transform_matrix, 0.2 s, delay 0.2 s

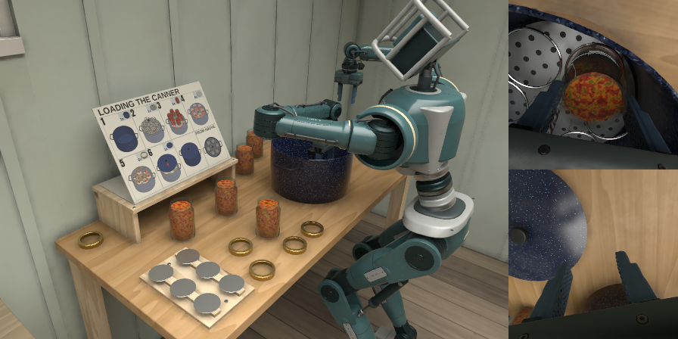R 438 -331 251, -1 0 -100, -99 -11 1, 50. L 294 76 129, 1 0 -100, 1 100 0, 66. Base. Camera -336 1241 765, 57 -69 -45, -77 -64 1
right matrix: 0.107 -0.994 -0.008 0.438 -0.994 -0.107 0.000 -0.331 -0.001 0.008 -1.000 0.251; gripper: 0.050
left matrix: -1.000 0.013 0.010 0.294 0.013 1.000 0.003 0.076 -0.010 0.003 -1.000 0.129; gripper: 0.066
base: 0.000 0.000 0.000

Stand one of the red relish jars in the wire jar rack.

right matrix: 0.107 -0.994 -0.010 0.439 -0.994 -0.107 0.000 -0.331 -0.001 0.010 -1.000 0.251
left matrix: -1.000 0.013 0.008 0.295 0.013 1.000 0.001 0.076 -0.008 0.001 -1.000 0.131; gripper: 0.056
